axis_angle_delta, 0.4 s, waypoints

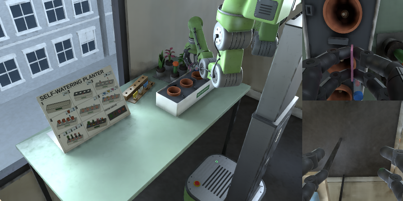R 248 -569 1000, -1 -1 -100, 100 0 -1, 77, tips 18 -46 147, 18 47 147, -18 47 147, -18 -47 147. L 421 -71 987, 1 0 -100, 100 6 1, 0, tips 19 5 146, 18 -7 146, -18 -6 146, -18 6 145. Base. Camera -309 1069 1744, 54 -58 -61, -73 -68 0

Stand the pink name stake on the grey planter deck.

right position: 0.0 0.0 0.0; gripper: 7.7; thumb: 0.0 0.0 0.0; index: 0.0 0.0 0.0; middle: 0.0 0.0 0.0; ring: 0.0 0.0 0.0
left position: -8.8 -5.0 1.9; rotation: 0.02 0.21 -0.98 4.5; gripper: 0.0; thumb: 0.0 -2.7 -1.8; index: 0.0 3.7 -2.8; middle: 0.0 3.7 -2.7; ring: 0.0 -3.7 -2.7
base: 0.0 0.0 0.0
